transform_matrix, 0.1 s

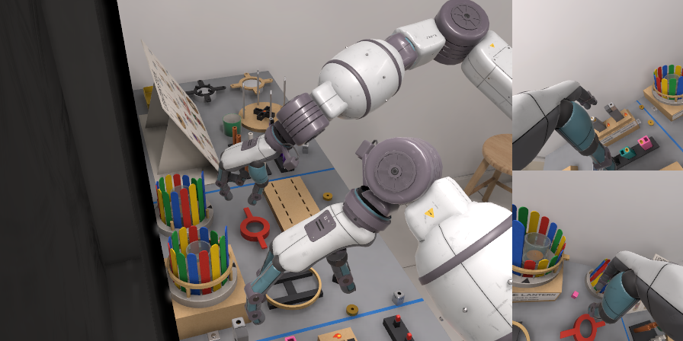R 841 -498 159, 4 -7 -100, 87 -49 7, 19, tips 22 30 153, 23 85 155, 8 54 93. L 858 -54 331, 0 0 -100, -100 0 0, 119, tips 22 14 152, 30 -130 154, 6 -130 154. Base. Camera 1068 451 975, -21 -77 -61, -96 27 -1
right matrix: 0.489 0.871 0.042 0.841 0.871 -0.486 -0.068 -0.498 -0.039 0.070 -0.997 0.159; gripper: 0.019; thumb: 0.022 0.030 0.153; index: 0.023 0.085 0.155; middle: 0.008 0.054 0.093
left matrix: 0.001 -1.000 -0.001 0.858 -1.000 -0.001 0.000 -0.054 0.000 0.001 -1.000 0.331; gripper: 0.119; thumb: 0.022 0.014 0.152; index: 0.030 -0.130 0.154; middle: 0.006 -0.130 0.154
base: 0.000 0.000 0.000

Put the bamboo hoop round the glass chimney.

right matrix: 0.333 0.942 0.036 0.810 0.942 -0.331 -0.064 -0.458 -0.049 0.055 -0.997 0.134
left matrix: 0.001 -1.000 0.000 0.858 -1.000 -0.001 0.000 -0.054 0.000 0.000 -1.000 0.331
